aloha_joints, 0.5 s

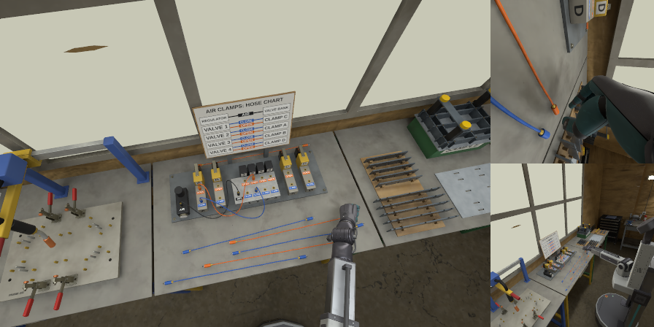R joints 27 82 158 -36 -32 -18, 715 -431 52, -5 -74 -67, 100 -6 0, 6, tips 15 30 122, 15 65 123, 6 36 87, -9 32 79, -18 32 70. Torso joints 633. Base. Camera 493 103 1165, 47 -7 -88, -19 -98 -2
[0.469, 1.437, 0.158, -0.623, -0.554, -0.316, 0.07, 0.015, 0.030, 0.122, 0.015, 0.065, 0.123, 0.006, 0.036, 0.087, -0.009, 0.032, 0.079, -0.018, 0.032, 0.070, 0.633, 0.000, 0.000, 0.000]

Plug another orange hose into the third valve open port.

[0.497, 1.406, 0.167, -0.555, -0.472, -0.404, 0.07, 0.015, 0.029, 0.122, 0.015, 0.065, 0.123, 0.006, 0.036, 0.087, -0.009, 0.032, 0.077, -0.018, 0.033, 0.071, 0.633, 0.000, 0.000, 0.000]
